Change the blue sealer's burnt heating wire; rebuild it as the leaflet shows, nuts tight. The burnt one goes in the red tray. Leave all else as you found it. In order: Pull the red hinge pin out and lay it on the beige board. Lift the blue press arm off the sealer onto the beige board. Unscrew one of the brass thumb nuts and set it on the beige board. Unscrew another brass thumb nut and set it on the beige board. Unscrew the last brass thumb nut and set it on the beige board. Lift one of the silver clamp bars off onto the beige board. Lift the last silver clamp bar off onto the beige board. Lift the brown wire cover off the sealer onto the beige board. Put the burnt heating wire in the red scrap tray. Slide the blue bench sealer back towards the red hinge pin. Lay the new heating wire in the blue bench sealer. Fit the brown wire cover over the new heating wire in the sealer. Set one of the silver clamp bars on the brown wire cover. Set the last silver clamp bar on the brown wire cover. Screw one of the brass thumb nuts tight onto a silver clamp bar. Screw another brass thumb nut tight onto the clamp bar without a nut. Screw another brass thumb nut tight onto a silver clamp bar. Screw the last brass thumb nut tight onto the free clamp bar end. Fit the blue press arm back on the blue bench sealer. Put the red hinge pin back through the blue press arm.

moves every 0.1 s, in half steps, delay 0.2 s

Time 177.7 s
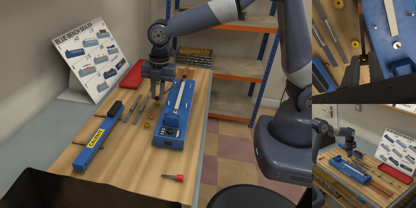C533 R499609438498600498596502473019e573515426

R455504618504496502500
R457504618506496502500
R457502618504496502500
R457502616504498502500
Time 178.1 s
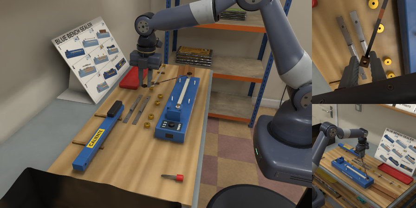C533 R487609462496600499596504474022e564525437

R457504614
R452508600
R459510568502498504500
R479506527
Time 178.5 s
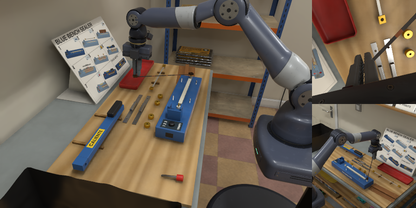C533 R479610487496600501597504475005e554542450

hold
R496498498
hold
R502498500500500500500
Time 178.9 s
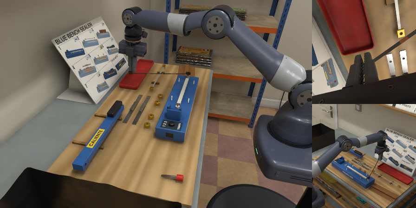C533 R475611493495600501597505476005e552547452

hold
hold
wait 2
R502480506
R511464514500504502500
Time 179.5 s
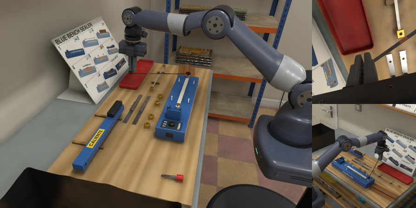C533 R475611493496600501597505476004e552547452

R543464516500524500500
R577476513500546498528
R601486510500558498500
R612496505498564498500
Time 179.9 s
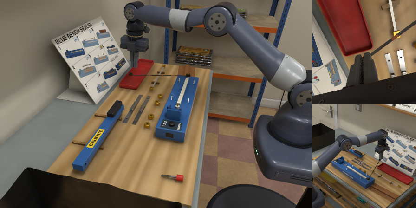C533 R481605496496600502593505464004e558537452

R614500505498564498500
R616500505498564498500
R614500503498564498500
R614500503498564498500
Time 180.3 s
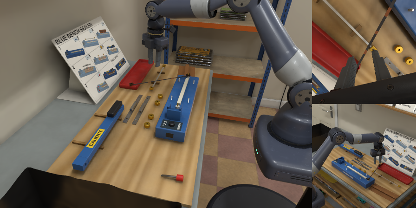C533 R508605497498600502561503421032e575521449

R606500503496560498500
R596500504496552498500
R574500503498536498500
R552500502500518498500
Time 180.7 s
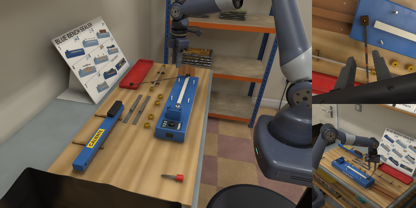C533 R529605497499600501524501403032e589512446

R526500501
hold
hold
R500498500
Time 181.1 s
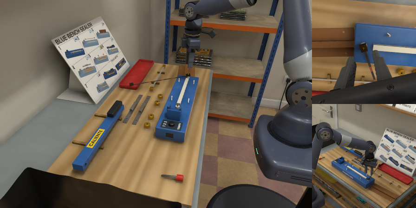C533 R538605497499600501512501401032e593510444

R502502500500500498500
R502518500500500492500
R500534500501500486500
R500542502503500484500
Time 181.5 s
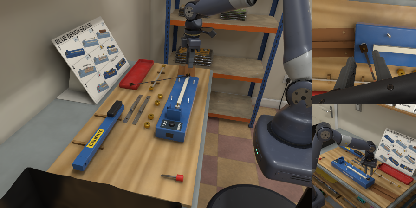C533 R539606498501600501512500401032e591510445

R502542502501500484500
R500536500
R500528498
hold
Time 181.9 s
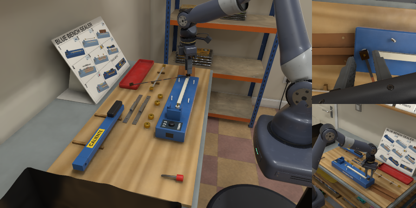C533 R538615498513599501512500401032e585515449

R500502500
hold
R502500500500500500475
hold
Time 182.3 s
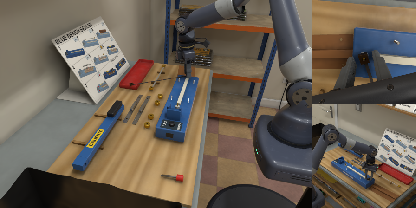C533 R538618498513599501512500401032e584515449

hold
hold
hold
hold
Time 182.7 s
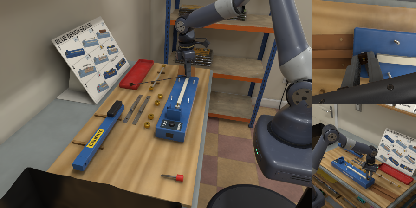C533 R538618498513599501512500401015e584515449

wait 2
R500486500500500506500
R500472500499500514500
R502466500499500518500
R502468500499500516500
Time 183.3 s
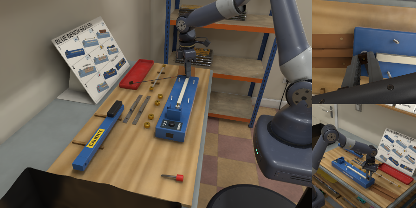C533 R538614498506600501512500401015e587514448

R502480500498500510500
hold
hold
R478498499498528500500
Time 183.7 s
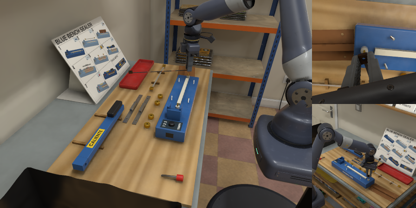C533 R538611498500600500512500401015e591511446

R456498498498558500500
R438498495498580500500
R426498495496594500500
R422498498496600502500
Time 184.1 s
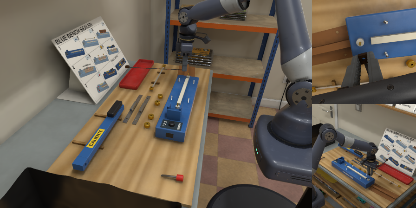C533 R529611498500600499473499404015e586514448

R420500498498604502500
R420500496498604504500
R420502498498602504500
R420502500500602506500
